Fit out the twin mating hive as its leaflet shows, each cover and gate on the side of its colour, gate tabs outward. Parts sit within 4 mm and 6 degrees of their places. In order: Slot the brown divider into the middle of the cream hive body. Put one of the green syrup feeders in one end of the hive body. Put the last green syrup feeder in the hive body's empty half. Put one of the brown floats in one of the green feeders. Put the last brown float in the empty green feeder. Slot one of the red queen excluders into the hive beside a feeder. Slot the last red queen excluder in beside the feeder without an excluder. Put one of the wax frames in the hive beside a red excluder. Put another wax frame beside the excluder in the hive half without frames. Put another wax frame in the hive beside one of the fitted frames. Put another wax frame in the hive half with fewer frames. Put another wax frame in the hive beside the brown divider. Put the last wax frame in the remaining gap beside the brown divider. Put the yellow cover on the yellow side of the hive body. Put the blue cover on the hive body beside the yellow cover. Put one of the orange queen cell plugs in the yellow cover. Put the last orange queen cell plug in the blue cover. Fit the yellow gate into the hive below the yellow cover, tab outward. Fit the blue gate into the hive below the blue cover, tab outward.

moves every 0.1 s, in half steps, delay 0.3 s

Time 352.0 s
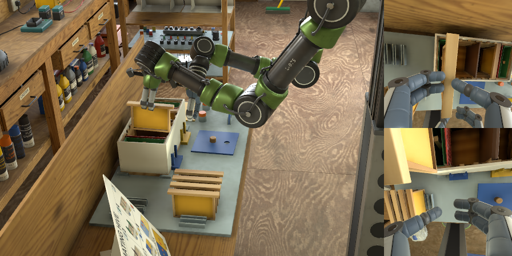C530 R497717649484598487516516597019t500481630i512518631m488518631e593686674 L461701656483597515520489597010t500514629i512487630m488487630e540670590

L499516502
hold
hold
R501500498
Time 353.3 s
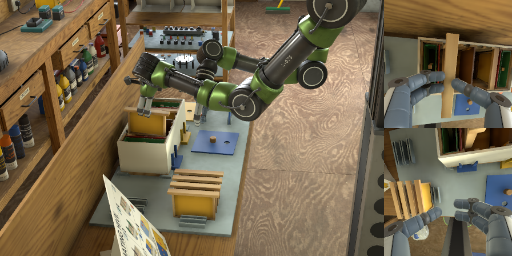C530 R501717643484598487516516598019t500481630i512518631m488518631e597686673 L458716661481597518521485597010t500514629i512487630m488487631e540669591

L501550498
L504538498
L507524498
L507514498501500498500
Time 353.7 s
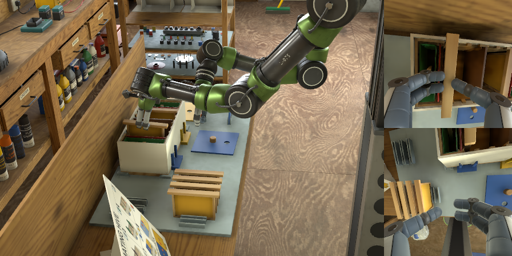C530 R501717643484598487516516598019t500481630i512518631m488518631e597686673 L456728662483597518521485597010t500514629i512487630m488487631e537667593

L507508498500500497500
L504504498500500494500
L503504500498500493500
L500504500498500493500
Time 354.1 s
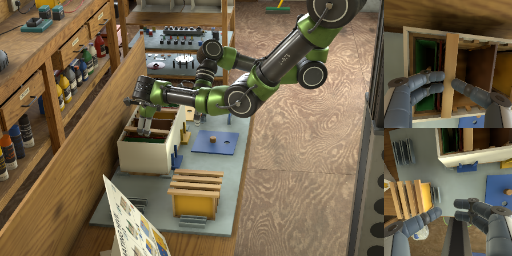C530 R501717643484598487516516598019t500481630i512518631m488518631e597686673 L457732662484597519521485597010t500514629i512487630m488487631e537667593

hold
L501500498
hold
hold
